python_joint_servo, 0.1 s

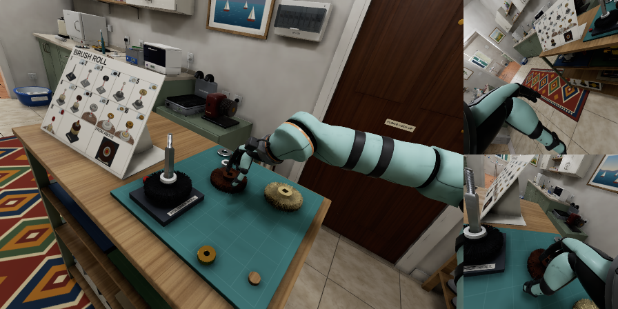R joints 108 102 -82 115 -114 59 -124, 577 -318 948, 12 36 -92, 95 -31 1, 31, tips 12 9 105, 13 69 106, 5 37 62. L joints 13 102 68 127 161 -135 102, 343 318 1100, 0 0 -100, -100 0 0, 81, tips 13 10 103, 18 -89 104, 3 -90 105. Torso joints 114. Base. Head -33 14. Camera 242 -51 1239, 70 -53 -48, -52 -84 17
right.servo_j([1.878, 1.779, -1.438, 2.014, -1.985, 1.034, -2.172])
right.gripper.move(0.031)
right.move_thumb(0.012, 0.009, 0.105)
right.move_index(0.013, 0.069, 0.106)
right.move_middle(0.005, 0.037, 0.062)
left.servo_j([0.235, 1.783, 1.182, 2.211, 2.803, -2.348, 1.778])
left.gripper.move(0.081)
left.move_thumb(0.013, 0.010, 0.103)
left.move_index(0.018, -0.089, 0.104)
left.move_middle(0.003, -0.090, 0.105)
torso.move(0.114)
base.move(0.000, 0.000, 0.000)
head.move(-0.579, 0.239)

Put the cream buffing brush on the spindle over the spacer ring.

right.servo_j([1.829, 1.902, -1.444, 2.008, -1.883, 0.977, -2.291])
right.move_thumb(0.012, 0.010, 0.105)
right.move_middle(0.006, 0.037, 0.062)
left.servo_j([0.235, 1.784, 1.181, 2.211, 2.802, -2.348, 1.778])
